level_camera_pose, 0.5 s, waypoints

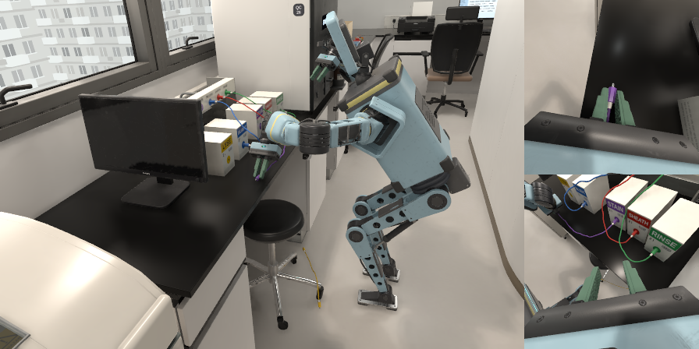R 235 420 1818, -61 69 -38, -53 0 85, 40. L -50 637 1249, -30 71 -63, -91 0 43, 13. Base. Camera 1504, -3 45 89, 100 6 0
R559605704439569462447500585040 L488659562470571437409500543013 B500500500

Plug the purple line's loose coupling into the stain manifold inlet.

R559605705 L484627578444571458439499579000
